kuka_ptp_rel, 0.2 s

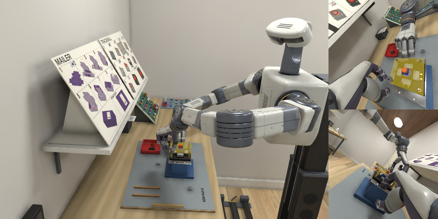R joints 44 49 -64 96 134 -48 -85, 469 -68 932, 0 59 -81, -1 81 59, 37, tips 15 21 125, 23 72 125, 6 73 125, -10 40 66, -21 39 60. L joints 99 42 -110 113 69 -42 37, 519 74 996, 0 0 -100, -71 71 0, 25, tips 15 -27 124, 24 -67 126, 7 -68 125, -10 -41 62, -22 -40 55. Torso joints 740. Base. Camera 471 1118 1579, 6 -93 -36, -100 -8 2

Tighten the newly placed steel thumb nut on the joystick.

R: PTP_REL {A1 -0.15, A2 0.13, A3 0.12, A4 0.02, A5 0.15, A6 -0.09, A7 -0.21}
R: GRIP(21.2)
L: PTP_REL {A1 0.85, A2 1.46, A3 -0.94, A4 3.14, A5 -1.86, A6 -0.30, A7 2.32}
L: GRIP(24.6)
L: SET_middle({middle_x 0.0, middle_y 1.3, middle_z 0.0})
L: SET_ring({ring_x 0.0, ring_y -0.1, ring_z 1.1})
L: SET_little({little_x 0.1, little_y -0.5, little_z 1.0})
